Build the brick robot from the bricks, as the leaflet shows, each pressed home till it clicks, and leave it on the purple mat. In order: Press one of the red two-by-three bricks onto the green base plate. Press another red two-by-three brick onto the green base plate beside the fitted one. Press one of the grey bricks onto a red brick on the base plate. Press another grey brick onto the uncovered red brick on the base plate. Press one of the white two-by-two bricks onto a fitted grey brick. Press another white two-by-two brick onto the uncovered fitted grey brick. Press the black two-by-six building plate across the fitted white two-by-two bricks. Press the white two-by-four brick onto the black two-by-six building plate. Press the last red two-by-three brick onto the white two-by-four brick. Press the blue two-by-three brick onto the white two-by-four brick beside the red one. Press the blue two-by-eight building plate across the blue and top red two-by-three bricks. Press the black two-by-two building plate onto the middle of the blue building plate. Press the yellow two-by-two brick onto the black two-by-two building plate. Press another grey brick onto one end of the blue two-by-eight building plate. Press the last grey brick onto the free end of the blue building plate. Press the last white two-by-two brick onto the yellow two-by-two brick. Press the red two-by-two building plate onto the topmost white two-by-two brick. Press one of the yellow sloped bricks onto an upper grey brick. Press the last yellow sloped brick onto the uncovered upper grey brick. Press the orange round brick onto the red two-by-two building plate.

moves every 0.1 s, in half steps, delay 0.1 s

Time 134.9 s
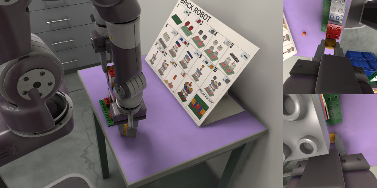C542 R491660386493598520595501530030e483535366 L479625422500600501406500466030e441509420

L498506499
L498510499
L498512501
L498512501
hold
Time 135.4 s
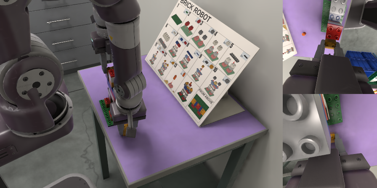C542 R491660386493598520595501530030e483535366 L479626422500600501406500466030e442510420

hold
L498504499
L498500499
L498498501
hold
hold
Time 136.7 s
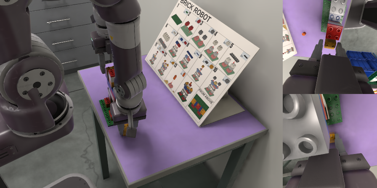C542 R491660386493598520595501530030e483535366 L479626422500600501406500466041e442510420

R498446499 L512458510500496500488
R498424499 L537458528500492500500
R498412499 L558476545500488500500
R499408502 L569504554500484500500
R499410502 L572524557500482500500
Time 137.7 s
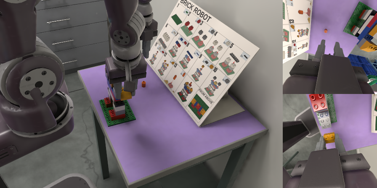C542 R490622390494598519595500531030e476500364 L504629441499600500415499448029e456522431

R480508540 L506588506
R487508521502498501500 L500572500501498498500
R493502508 L498550499
L498526499
L498510499
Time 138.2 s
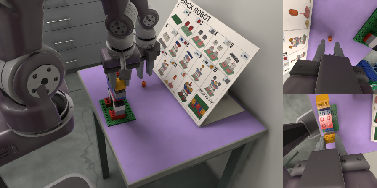C542 R486623398492598519594501534030e475501369 L506649444500600500416500446029e464538434

hold
R498500499
hold
hold
R499506498 L496510499
R497512497 L496522501
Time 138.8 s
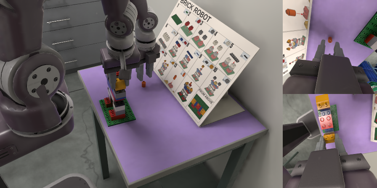C542 R486623398492598520594501534030e475501369 L506651444500600500416500446029e464539434

R496510499 L496532501
R498504501 L498532499
R498502501 L498526499
R498502501 L498518499
R497502503 L498510499
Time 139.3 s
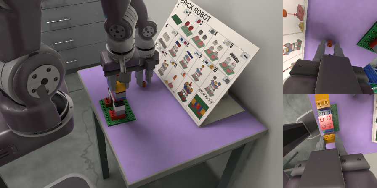C542 R486625398492598520594501534030e475503370 L506658444500600500416500446029e466544434

hold
R498506501
R498510499 L498498501500500500471
R498512499
R498510499
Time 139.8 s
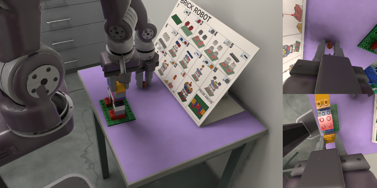C542 R486626398492598520594501534030e476504370 L506660444500600500416500446027e467546435

R498510499
hold
R498506499
R498500499
hold
hold
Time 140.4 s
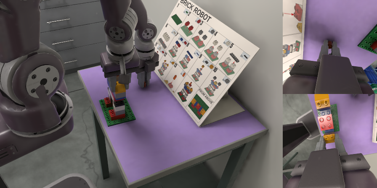C542 R486626398492598520594501534030e475504370 L506660444500600500416500446014e466546435

hold
R498500499500500500511
hold
hold
hold
R499486498 L498488499
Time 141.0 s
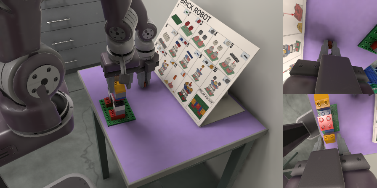C542 R486626399492598520594501534041e476504370 L506660444500600500416500446014e466546435

R501466496 L498466499
R514458481 L498438499
R539460453 L497412497
R559472430 L493400489500490500500
R568486420498500499500 L484398476500474500500
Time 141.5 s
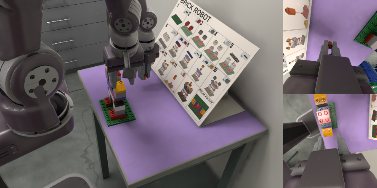C542 R490619394492598520594501534041e475498364 L506648444501600500416501446014e463536434

R571496419 L472408462499454502500
R569500418 L458422445499432502500
R560504426 L449436432499416502500
R547512443 L447444427499410502500
R528516463 L445446427498408501500
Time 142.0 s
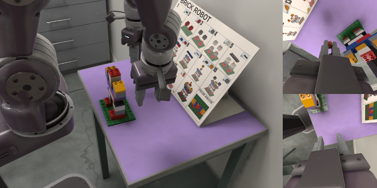C542 R508617374491597520594501534041e484498353 L498625432502600502451502413014e451516426

R513514483 L444446429498408501500
R504508495 L450456437498418501500
R498502499 L459474448498434501500
L473492465498456501500
L486504483498478501500
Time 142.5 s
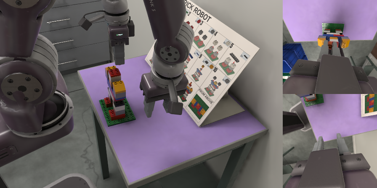C542 R512620369492598520594501534041e488501351 L486614415501600502525501403014e438505417

L495506496
hold
L498500499
hold
hold
hold
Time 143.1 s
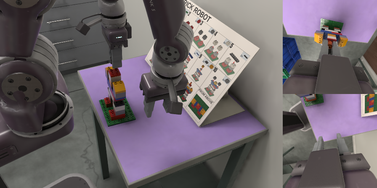C542 R512620369492598519594501534041e488501351 L484615413500600501534500406014e438506416

hold
R498498501
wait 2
R496498501 L497506503
L494512505
R498498501 L495510503
L498506501
L499502502
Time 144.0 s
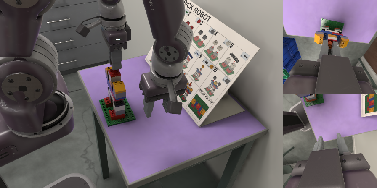C542 R512620369492598519594501534041e488501351 L484617413500600500534500406014e439506416

L501502502
hold
L501504502
L499508502
L498512501
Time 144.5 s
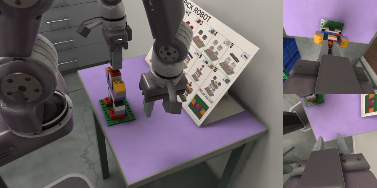C542 R512620369492598519594501534041e488501351 L484617413500600500534500406014e439507416

L496514501
L496516501
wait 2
L496514501
L496510501
L496508501
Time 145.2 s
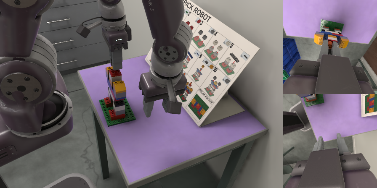C542 R512620369492598519594501534041e488501351 L484617413501600500534500406014e439507416

hold
hold
L496504499499500502500
L498502499499500504500
L500502500
L500502500
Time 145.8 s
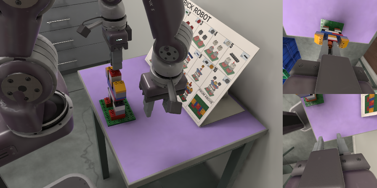C542 R512620369492598519594501534041e488501351 L484617413500600500534500406014e439507416

L500502500
L500500500
L500502500
hold
L498506499
L498508501
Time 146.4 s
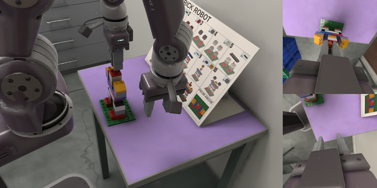C542 R512620369492598519594501534041e488501351 L485617413499600500534500406014e440507416

L496508501
L496508501
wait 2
L496506501
L496502501
L498500501
hold
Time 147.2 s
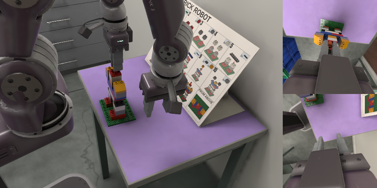C542 R512620369492598519594501534041e488501351 L485618413499600500534500406014e440508416

hold
L496500501500500500514
hold
hold
hold
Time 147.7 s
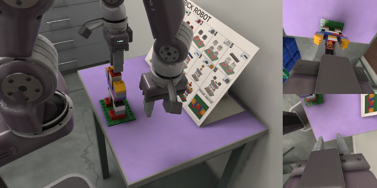C542 R512620369492598519594501534041e488501351 L484618413499600500534500406028e440508416

L498496499
L498480499
L494464505500500500522
L479456527
L462458549
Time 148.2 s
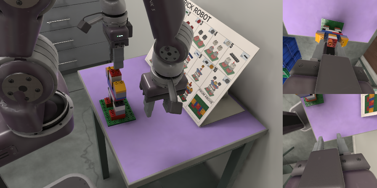C542 R512620369492598519594501534041e488501351 L484613414499600500534500406049e438506416

L453466565
L447478572
L444488573
L448494570
L457502558
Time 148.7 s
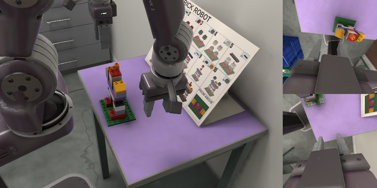C542 R512620369492598519594501534041e488501351 L471607432499600499534500406050e426499423

L466510542
L480512523
L491510508
hold
hold
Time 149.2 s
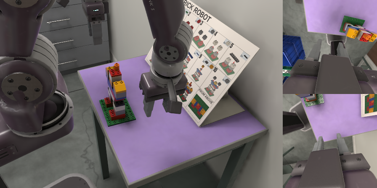C542 R512620369492598519594501534041e488501351 L466609440499600500534500406050e423499427

hold
R485496516498500499507
R468492538494500498500
R450486562491500495500
R439482578489500495500
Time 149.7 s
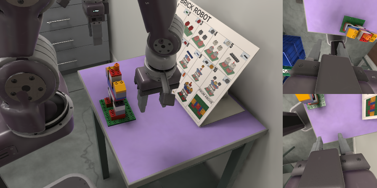C542 R508619374493598516594501534048e486500354 L466609439499600500534501406050e423499427

R432480586489500497500
R430480587489500497500
R430482585490500497500
R431482582490500497500
R443484571492500500500
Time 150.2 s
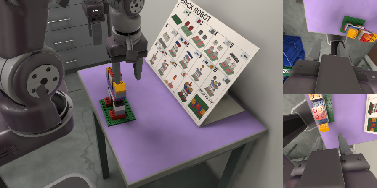C542 R491615396498600504594500534048e472496367 L466609440499600500534501406050e423499427

R457488554494500500500
R472494531
R485496514
R494498505
R498498501
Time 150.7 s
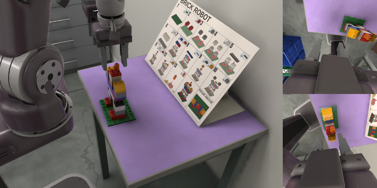C542 R483613407499600500594501534048e466497373 L466609440499600500534500406050e423499427

R498498499500500500500
hold
hold
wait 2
R501500498
hold
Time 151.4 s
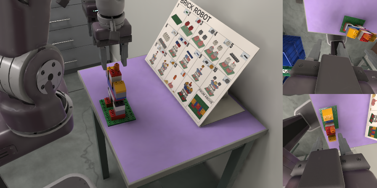C542 R482613407499600500594501534048e466497374 L466609440499600500534500406050e423499427

hold
R499498498
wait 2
R503522497
R506546494498500499500
R504552495
R501544498500500500500
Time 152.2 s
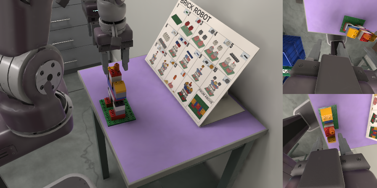C542 R483618406499600499594501534048e469499377 L465609440499600500534500406050e423499427

R499528498
R497514497
R497506497
hold
hold
